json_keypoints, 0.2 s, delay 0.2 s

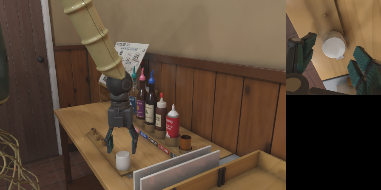R 580 -548 90, 0 0 -100, 89 -46 0, 72. Camera 364 -1266 481, 37 89 -26, 92 -39 -1
{"arm": {"points": [579.3, -547.9, 209.8, 539.1, -527.1, 89.6, 620.8, -569.1, 90.0]}}

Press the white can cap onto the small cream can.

{"arm": {"points": [581.8, -546.6, 199.1, 541.4, -525.6, 78.9, 623.1, -567.7, 79.2]}}
